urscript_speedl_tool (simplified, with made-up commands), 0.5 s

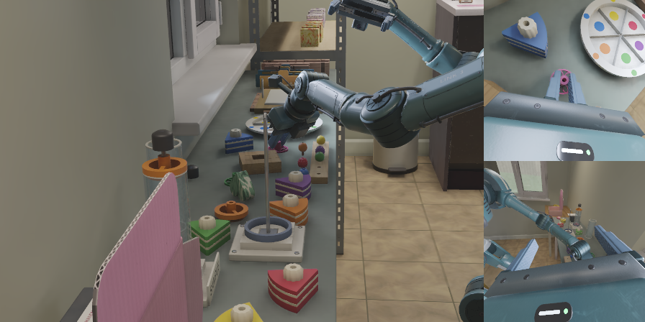R 248 179 1489, -32 7 -94, -91 -30 29, 110. L 66 462 1510, -35 74 57, 84 -2 54, 16. Camera 483, -1 32 95, 100 4 0

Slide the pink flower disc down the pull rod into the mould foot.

right: speedl(in_tool([0.000, 0.000, 0.000, 0.00, 0.00, 0.00]), a=5)
right: rq_move(0)
left: speedl(in_tool([0.005, -0.086, -0.208, 0.21, -0.01, -0.22]), a=5)
left: rq_move(234)
